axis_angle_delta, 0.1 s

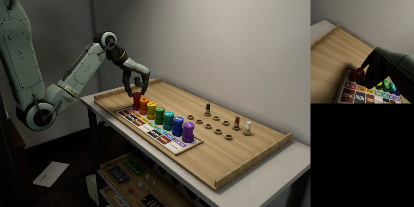R 397 291 99, 0 0 -100, 90 44 0, 19, tips 20 30 149, 20 83 150, 8 53 79, -13 51 70. Base. Camera 485 -733 528, -1 90 -43, 100 1 0

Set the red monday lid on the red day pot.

position: 0.0 0.0 -0.8; gripper: 0.4; thumb: 0.1 0.5 -0.1; index: 0.0 -0.4 -0.1; middle: 0.0 0.0 0.0; ring: 0.0 0.0 -0.1
base: 0.0 0.0 0.0
